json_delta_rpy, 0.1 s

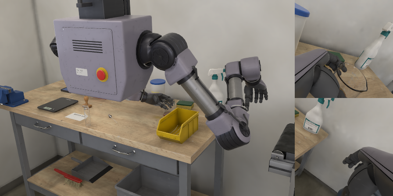R 486 -386 210, 0 0 -100, 100 0 0, 96, tips 15 -12 123, 26 105 124, 5 106 125, -16 106 122, -40 102 103. L 655 110 65, -8 -89 -44, -100 9 0, 63, tips 15 -8 125, 24 -85 125, 5 -86 125, -14 -84 122, -35 -82 109. Base. Camera -822 -680 718, 80 50 -34, 52 -85 -4

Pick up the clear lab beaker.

{"left": {"position": {"x": -0.1, "y": 0.1, "z": 1.1}, "grip": 0.50}}
